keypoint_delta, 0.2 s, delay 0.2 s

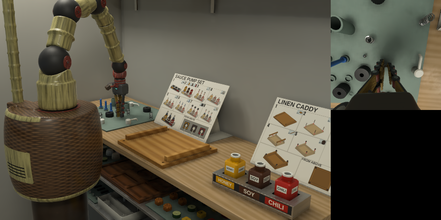R -253 626 2099, 0 100 0, 67 0 -74, 10. Base. Camera 664, 0 28 96, 100 0 0

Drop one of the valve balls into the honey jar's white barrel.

R537456440503500496497499502 B500500500
